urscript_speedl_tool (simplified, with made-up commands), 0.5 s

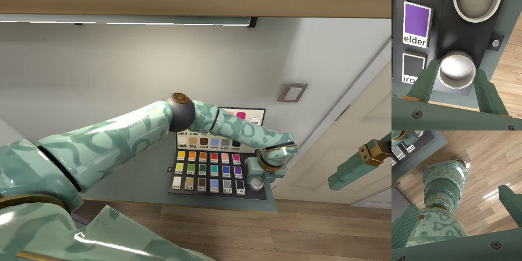R 274 218 77, 0 100 0, 91 0 -41, 110. L 228 523 246, 1 100 0, 100 -1 -6, 49. Base. Head 24 46. Camera 564, 0 72 69, 100 0 0

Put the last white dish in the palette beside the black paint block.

right: speedl(in_tool([0.000, 0.000, 0.000, 0.00, 0.00, 0.00]), a=5)
right: rq_move(0)
left: speedl(in_tool([-0.005, 0.002, 0.017, 0.00, 0.02, 0.02]), a=5)
left: rq_move(164)
set_base([0.000, 0.000, 0.000])
set_head([0.00, 0.00])
